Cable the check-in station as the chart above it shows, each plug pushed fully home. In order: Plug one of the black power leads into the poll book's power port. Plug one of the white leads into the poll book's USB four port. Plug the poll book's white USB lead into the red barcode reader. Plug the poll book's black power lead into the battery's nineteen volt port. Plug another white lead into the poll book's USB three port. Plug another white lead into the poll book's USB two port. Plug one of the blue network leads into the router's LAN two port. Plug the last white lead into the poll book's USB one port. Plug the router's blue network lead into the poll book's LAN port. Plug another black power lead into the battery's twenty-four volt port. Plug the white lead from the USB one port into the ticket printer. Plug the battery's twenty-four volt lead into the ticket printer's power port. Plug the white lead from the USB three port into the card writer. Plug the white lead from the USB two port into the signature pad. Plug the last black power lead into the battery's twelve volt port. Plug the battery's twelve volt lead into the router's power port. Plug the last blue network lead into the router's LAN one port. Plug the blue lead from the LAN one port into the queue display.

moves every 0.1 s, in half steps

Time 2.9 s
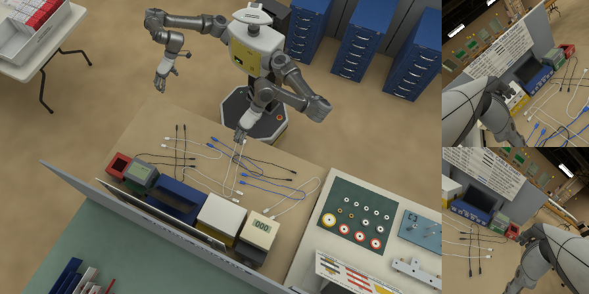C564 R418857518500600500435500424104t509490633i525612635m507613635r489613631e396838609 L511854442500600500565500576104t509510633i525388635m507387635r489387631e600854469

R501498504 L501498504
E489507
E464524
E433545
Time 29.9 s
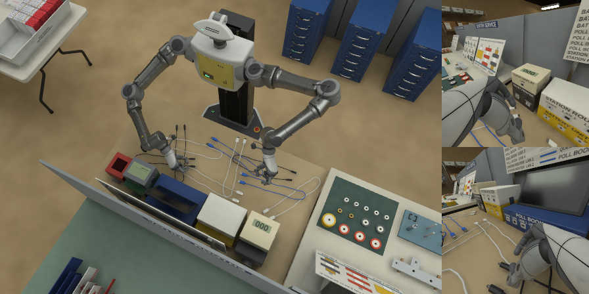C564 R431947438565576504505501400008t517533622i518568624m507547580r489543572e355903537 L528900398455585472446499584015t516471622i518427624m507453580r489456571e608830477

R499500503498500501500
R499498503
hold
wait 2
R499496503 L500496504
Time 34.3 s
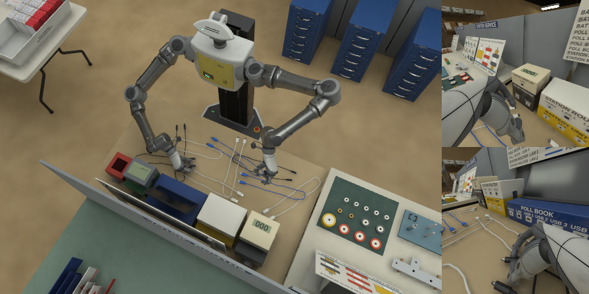C564 R437955439564577503504500400000t517536622i524557624m507547572r489545565e358907536 L528900399455585472446499584015t516471622i518427624m507453580r489456571e608830477

Rt501513496m500500497r500501497
R500498504t501516494i498484491m500501498r500501497
R500482504t503528487i501474481
R500462504t505538478i504466469
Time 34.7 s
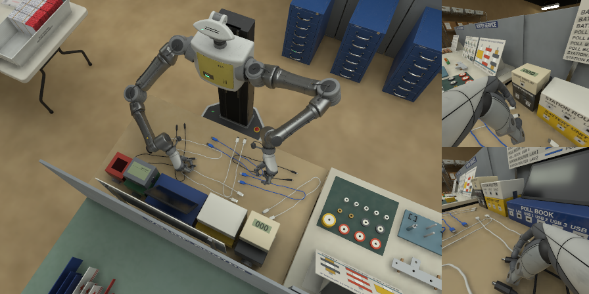C564 R437953439564577503504500400000t517537622i521557624m507548569r489546562e357906536 L528900398455585472446499584015t516471622i518427624m507453580r489456571e608830477

R499438503t505535481i506469473m500501499r500501499
R499424503t504529486i506473479m500501497r500501498
R501424502t503524489i505476484r500501498
R501438502t503527487i506475481m500500499
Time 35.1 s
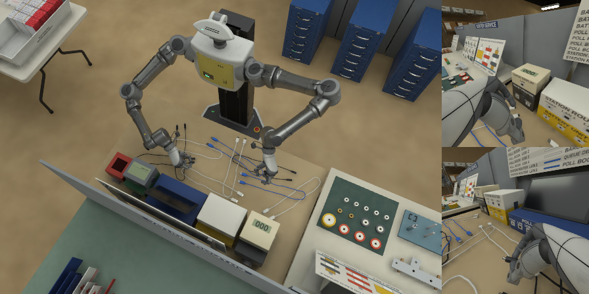C564 R437939439564577503504500400000t517537622i520557624m507549566r489547560e354898534 L528900399455585472446499584015t516471622i518427624m507453580r489456571e608830477

R499462503t504531484i507472478
Rt503526487i506475482
Rt502521491i504480487
Rt502519492i504481488
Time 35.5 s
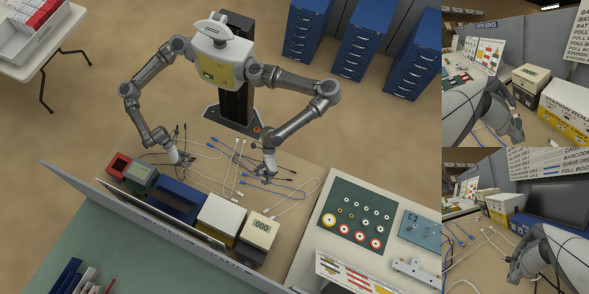C564 R437935439564577503504500400000t517537622i520557624m507549566r489547559e353895533 L528900398455585472446499584015t516471622i518427624m507453580r489456571e608830477

Rt502519492
Rt502520492m500500501 B500502500
Rt502520492r500499501 B499511501
Rt502520492 L501498502 B498524501
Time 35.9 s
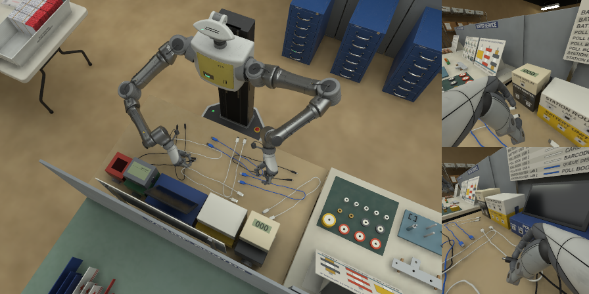C564 R438935438565576503504500400000t517537622i520557624m507549567r489547559e354895532 L529899398456585472446500584015t516471622i518427624m507453580r489456571e610830477

Rt502520492 B498538501
Rt502520492 B497549501
Rt502520492 B496556502
Rt502520492 B496557502
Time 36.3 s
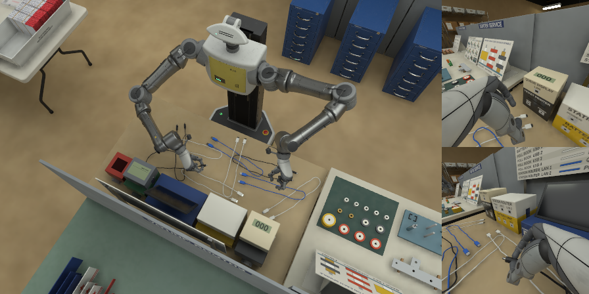C564 R457935430564576503505500400000t517537622i520557624m507549567r489546560e372895524 L549900390455585472446499584015t516471622i518427624m507453580r489456571e628830469

Rt502520492 B497555502
Rt502520492 B497549502
Rt502520492 B497539501
Rt502520492 B498527501
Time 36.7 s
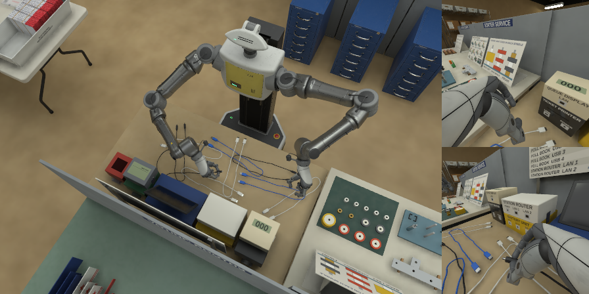C564 R477935421564577504505501400000t517537622i520557624m507549567r489546560e391895515 L569900381455585472446499584015t516471622i518427624m507453580r489456571e648830461

Rt502520492 B499513501
Rt502520492
Rt502520492
Rt502520492
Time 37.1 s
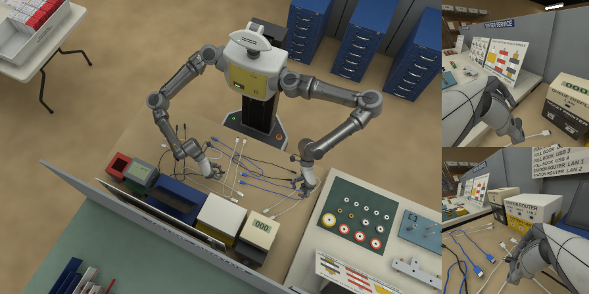C564 R479935420564576504505500400000t517537622i520557624m507549567r489546560e394895514 L571899381456585472446500584015t516471622i518427624m507453580r489456571e651830460

Rt502520492
Rt502520492
Rt502520492
Rt502520492
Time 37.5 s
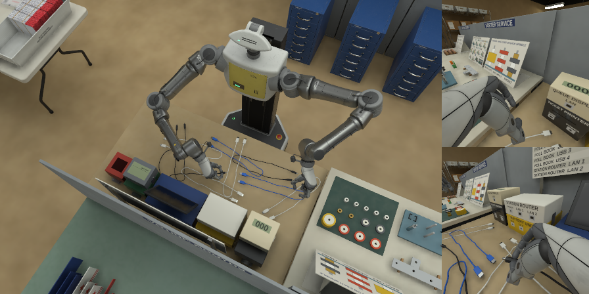C564 R480935420564577504505500400000t517537622i520557624m507549567r489546560e395895513 L572900381455585472445499584015t516471622i518427624m507453580r489456571e651830460

Rt502520492
Rt502520492
Rt502520492
Rt502520492
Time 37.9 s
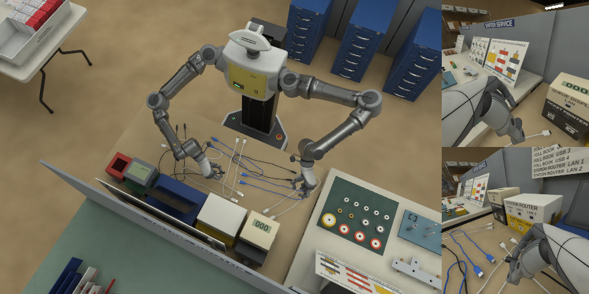C564 R480935420564577504505500400000t517537622i520557624m507549567r489546560e395895514 L572900381455585472445499584015t516471622i518427624m507453580r489456571e651830460

Rt502520492
Rt502520492
Rt502520492
R495500503t502520492
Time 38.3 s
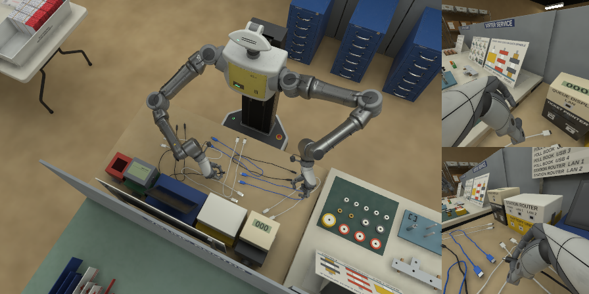C564 R480935420564577504505500400000t517537622i520557624m507549567r489546560e395895514 L572900381455585472445499584015t516471622i518427624m507453580r489456571e651830460

R480506501t502520492
R468512499500506500500t502520492
R471512501500522500500t502520492
R482508505500536500500t502520492
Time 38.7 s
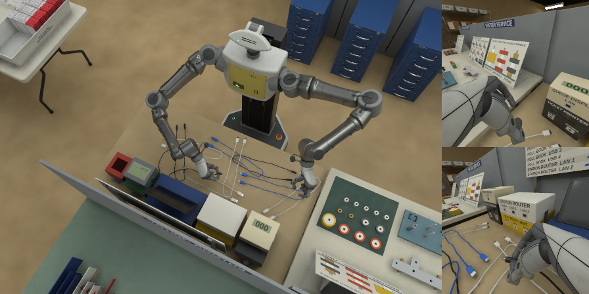C564 R475937419564577499498501400000t517537622i520557624m507549567r489546560e393895516 L572900381455585472445499584015t516471622i518427624m507453580r489456571e651830460

R488506506500548500500t502522491i504480487e490494512
R487506505500556500500t503526488i505476483e506530515
R487506500500562500500t504529486i506473480
R487504496499564503500t504533483i507471476
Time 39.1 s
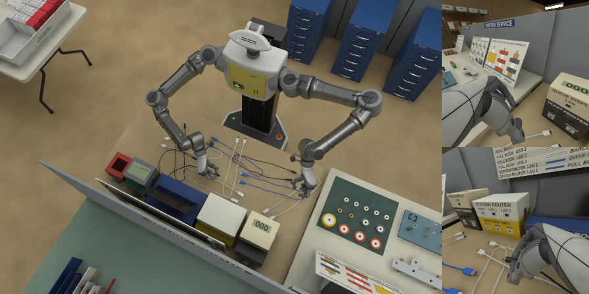C564 R472939419560576475460501408000t517537622i520557624m507549567r489546560e393900520 L572900381455585472445499584015t516471622i518427624m507453580r489456571e651830460

R487504496499564503500t505536480i508468473
R488506495499562503500t506539477i509466469
R493506495501556502500t505538477i509465468
R498506496501552502500t505538477e523466434
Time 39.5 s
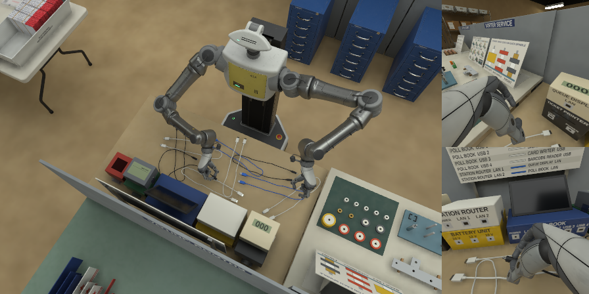C564 R469940416543576452425501434000t518538622i519558624m507549567r489546560e402912517 L572900381455585472445499584015t516471622i518427624m507453580r489456571e651830460

R496508497501552502500t505537477e509396399
R489504492501558502500t505537478e528400393
R491506491504562503500t505536477e557442405
R495506491504564503500t505536477e574462412
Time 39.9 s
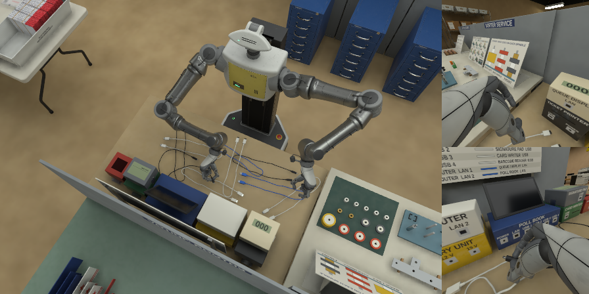C564 R466942414521576438405501469000t518539622i519559624m507549567r489546560e408895498 L572900380456585472445499584015t516471622i518427624m507453580r489456571e651830460

R495506491504564503500t505536477e580460416
R497508490504562503500t505536477e585456420
R496508488504562503500t505536478i510463467e590460429
R496506488503562501500t505535478e593462436
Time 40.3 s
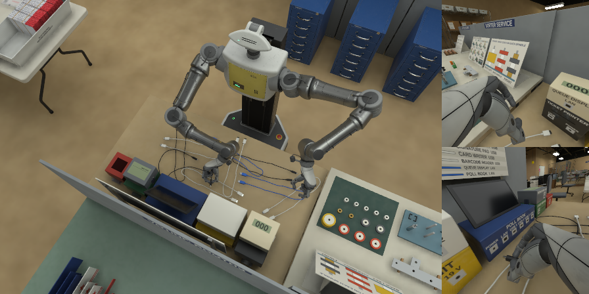C564 R464944410491576435401501515000t518540622i519560624m507549567r489546560e424887482 L572900381456585472445499584015t516471622i518427624m507453580r489456571e651830460

R498504487503556501500t505535478e586466449
R496502488503548501500t505535477e576474461
R490506480503534501500t505535477e561472471
R479514464t505535478e548468475
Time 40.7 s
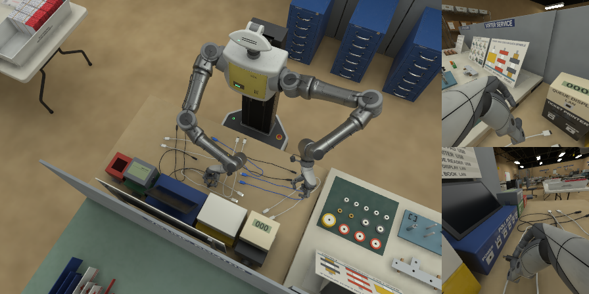C564 R462946407469576443412500547000t518540622i519560624m507549567r489546560e439881474 L572900381456585472445499584015t516471622i518427624m507453580r489456571e651830460

R479514464t504535478e529478487
Rt504535478e513492495
R497498499t504535478
Rt504533480i509463470
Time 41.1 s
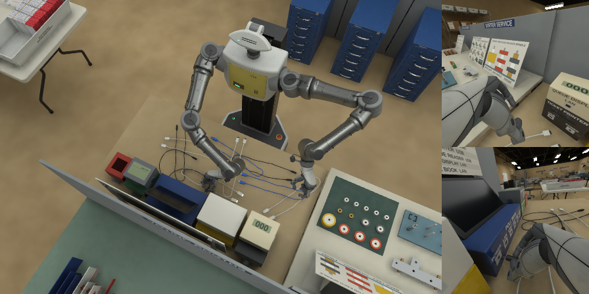C564 R459948402468576444413500549000t518540622i519560624m507549567r489546560e443878472 L572900381455585472445499584015t516471622i518427624m507453580r489456571e651830460

Rt503529484i508466475m500501499r500501499
Rt502524487i507470480m500501498r500501498
Rt501519491i505475485m500501498
Rt500516492i504478487
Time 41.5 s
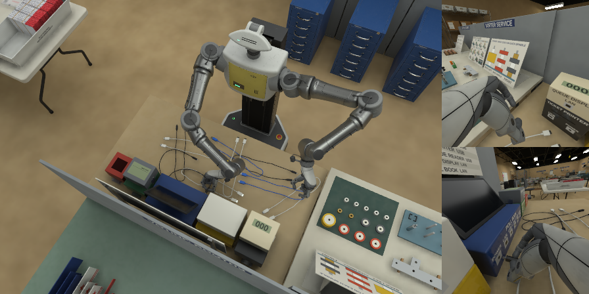C564 R459948402468576444413500548000t518538623i519558624m507550566r489547559e443878472 L572900381455585472445499584015t516471622i518427624m507453580r489456571e651830460

Rt501518492i504480488m500499501r500500501
Rt501519492
Rt501519492m500499502
Rt501519492
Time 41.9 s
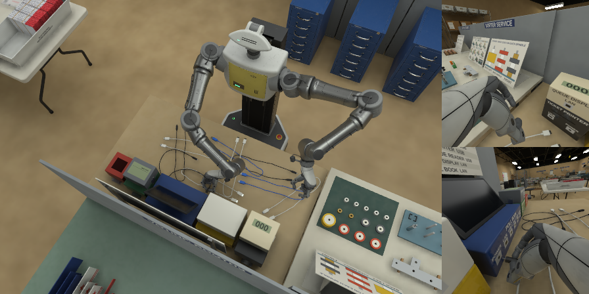C564 R459948402468576444413500548000t517537623i520557624m507549567r489547559e443878472 L572900381455585472445499584015t516471622i518427624m507453580r489456571e651830460

R499498503503498496500t501519492
R501496502510492493500t501519492e498480496
R501494497512490494500t501519492
R497494495t501521490i504479486
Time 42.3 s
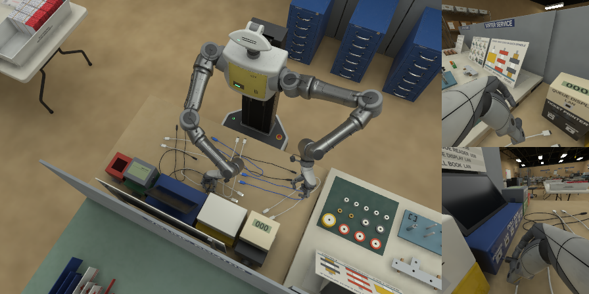C564 R460947401473580447410500545000t517537623i520557624m507549567r489547559e442875472 L572900381455585472445499584015t516471622i518427624m507453580r489456571e651830460

R495498494t501521491
R495498496t501519492i504481488
R496498497t501519492
R497498499t501519492
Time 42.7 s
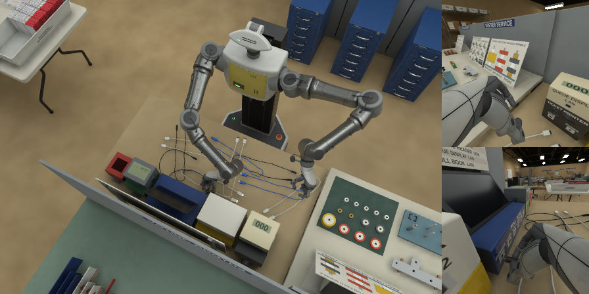C564 R459947400474581447410500544000t517537622i519557624m507549567r489547559e442874472 L572900381455585472445499584015t516471622i518427624m507453580r489456571e651830460

R496498497t501520491
R496498497t501520491
R496498497t501521491i504479487
Rt502525488i506476483r500499501
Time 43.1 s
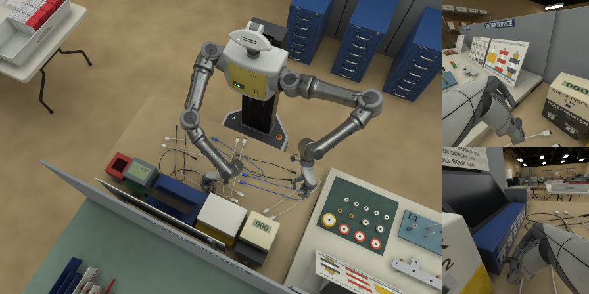C564 R459947399474581447410500544000t517537622i519557624m507549567r489547559e443874471 L572900381455585472445499584015t516471622i518427624m507453580r489456571e651830460

Rt502529486i506473480
Rt503532483i507470476
Rt504536480i508468472
R499498503t505539477i509465468
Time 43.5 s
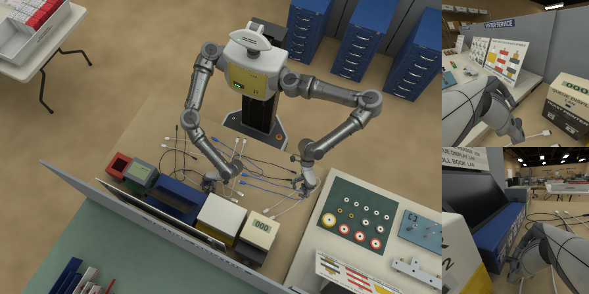C564 R459947399474581447410500544000t517537622i520557624m507549567r489546560e443875471 L572900381455585472445499584015t516471622i518427624m507453580r489456571e651830460

R504498512t505539477
R505498513t504536479i508466470
R501498511t503531483i508468475m500501499r500501499
Rt502526486i506472480m500501498r500501498
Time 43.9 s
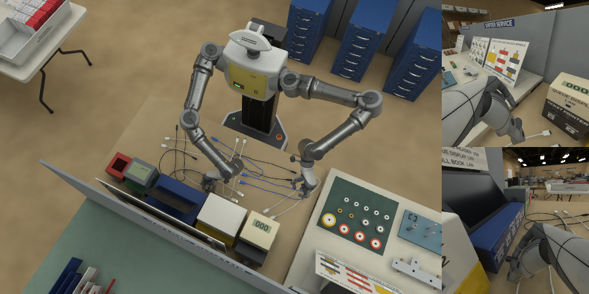C564 R459947401474581447410500544000t518538623i520558624m507549567r489547560e442874472 L572900381455585472445499584015t516471622i518427624m507453580r489456571e651830460

R500498504t501521490i505476485m500501498
Rt500518492i504480488
Rt501519491m500499501
Rt501519491r500500501
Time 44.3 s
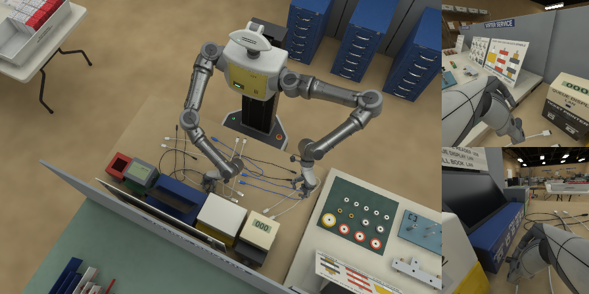C564 R460948401474581447410500544000t517537623i520557624m507550566r489547559e442874472 L572900381455585472445499584015t516471622i518427624m507453580r489456571e651830460

Rt501519491m500499502
R500498504t501519492
Rt501519492
Rt501519492
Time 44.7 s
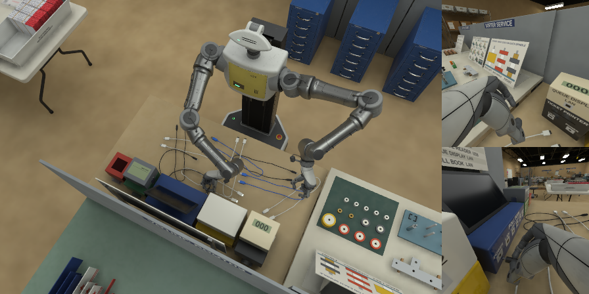C564 R460948401474581447410500544000t517537623i520557624m507548567r489547559e442874472 L572900381455585472445499584015t516471622i518427624m507453580r489456571e651830460

Rt501519491
R499498503500502500500t501519491
R499496503500506500500t501519491
R497494504500510500500t501520492
R496494500t501520492
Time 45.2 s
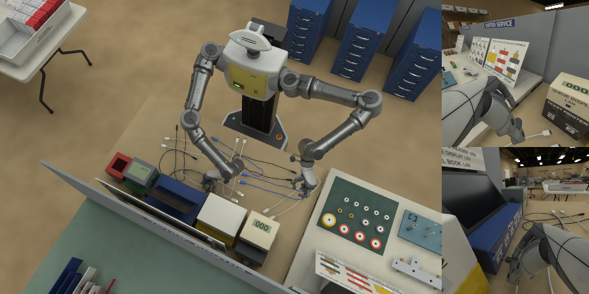C564 R459947401472581449412500548000t517537622i520557624m507548567r489547559e443875471 L572900381455585472445499584015t516471622i518427624m507453580r489456571e651830460

R494496496t501520491
R495496496t501520491
R496498497t501520491
R497498499t501520491
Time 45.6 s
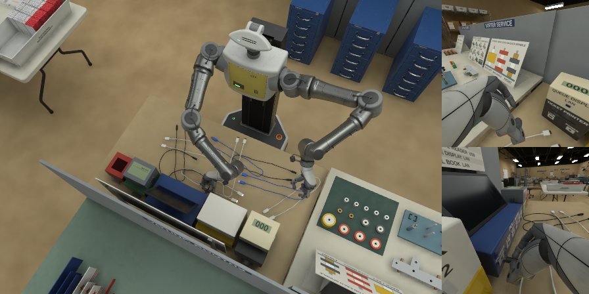C564 R458947400471581449412500548000t517537623i520557624m507549567r489547559e444875471 L572900381455585472445499584015t516471622i518427624m507453580r489456571e651830460

R497498499t501520491
R496498497t501520491
R496498497t501522490i504479486
Rt502525488i505476483r500499501
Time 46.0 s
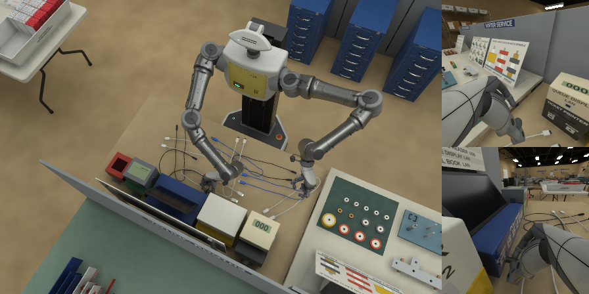C564 R458947400471581449413500548000t517537622i520557624m507549567r489547559e444875471 L572900381455585472445499584015t516471622i518427624m507453580r489456571e651830460

Rt502529485i506473479
Rt503533483i507470476
Rt504536480i508468472
Rt505539476i509465468
